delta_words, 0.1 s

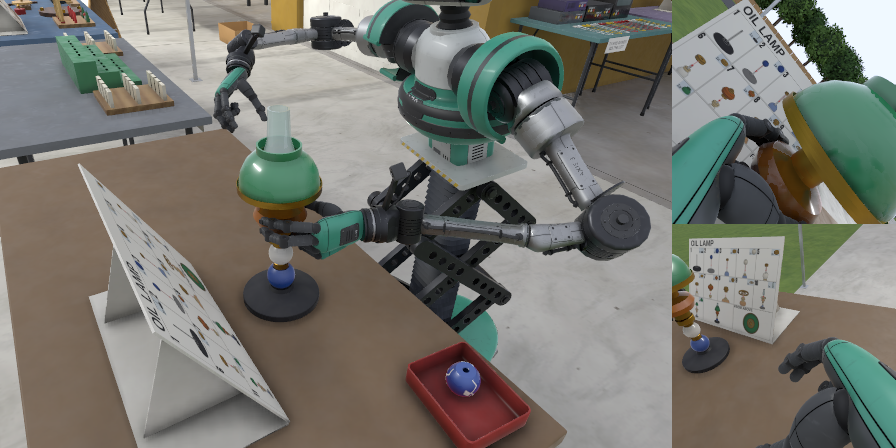R -187 417 1067, 50 72 -48, -69 0 -72, 75, tips 15 1 125, 24 92 126, 6 91 125, -10 40 66, -22 39 60. L -69 432 688, -91 0 41, 41 1 91, 82, tips 17 2 125, 24 -95 126, 6 -96 125, -9 -40 58, -21 -40 53. Base. Camera 618, 3 55 84, 100 -5 0

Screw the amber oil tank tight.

R right 0 tipaway 0 open 1t500500500i500500500m500500500r500500500l500500500 L right 1 down 2 near 4 cw 16 tipright 1 close 15t497484501i499507501m500507500r499499499l500500499 B500500500
